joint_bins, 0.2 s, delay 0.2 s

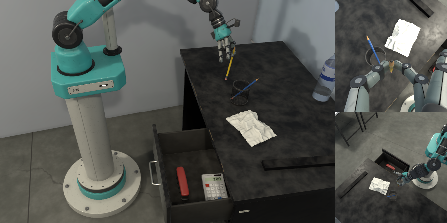R joints -87 50 77 33 23 114, 214 649 975, 53 34 -78, 63 -77 9, 3, tips 0 -10 122, 19 77 116, 0 8 124, -19 77 116. Camera 1241 68 1668, -72 21 -67, 27 96 0

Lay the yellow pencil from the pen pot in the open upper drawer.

146 116 158 105 113 101 0 128 128 128 128 128 128 128 128 128 128 128 128
